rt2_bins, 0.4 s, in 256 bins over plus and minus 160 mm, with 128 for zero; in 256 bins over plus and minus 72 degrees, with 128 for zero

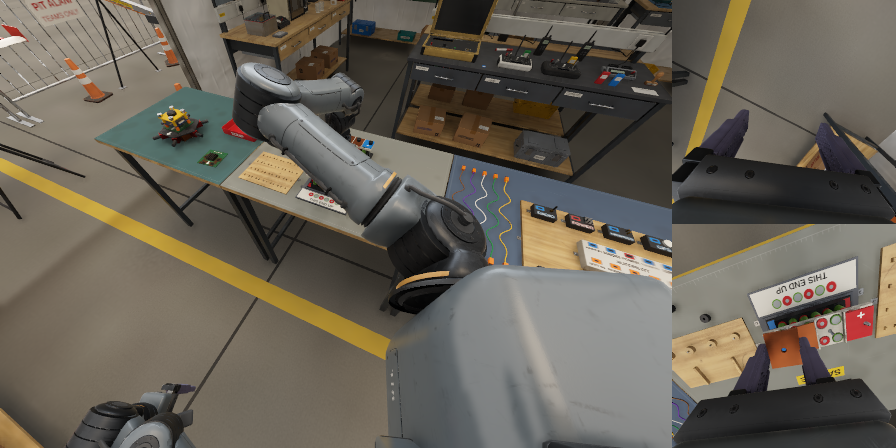R 200 -701 147, -2 -5 -100, 90 -43 0, 43. L 534 30 20, 0 0 -100, 0 100 0, 94. Base. Head -85 55. Camera 166 -72 715, 5 -57 -82, -100 -8 0

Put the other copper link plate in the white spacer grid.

0 173 96 115 133 126 137 167 128 128 128 128 128 128 0 128 128 128 128 128
